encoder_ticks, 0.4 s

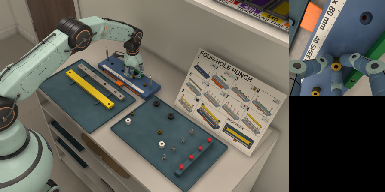R joints -4 65 55 -1 56 4, 656 45 45, -2 -1 -100, 100 2 -2, 14, tips 0 -15 146, 13 7 146, -13 7 146. Torso joints 319. Base. Camera -131 -816 1125, 49 48 -73, 70 -71 0
2001,2789,2679,2035,2686,2091,14,0,-15,146,13,7,146,-13,7,146,319,0,0,2048

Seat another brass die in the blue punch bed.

2001,2791,2679,2035,2685,2091,20,0,-18,146,15,8,146,-16,9,146,319,0,0,2048
